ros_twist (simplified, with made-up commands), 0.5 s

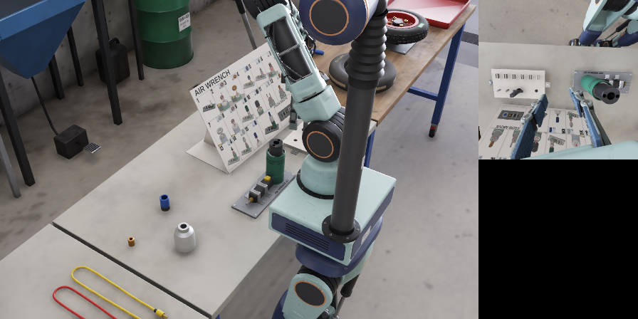R 285 -300 995, 0 1 -100, -29 96 1, 54. Base. Camera -408 1020 2029, 44 -64 -63, -83 -56 -1

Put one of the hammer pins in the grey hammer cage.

twist: {linear: {x: 0.014, y: -0.217, z: -0.072}, angular: {x: -0.01, y: 0.00, z: 0.60}}
gripper: {position: 0.054}
cmd_vel: {linear: {x: 0.000, y: 0.000}, angular: {z: 0.000}}
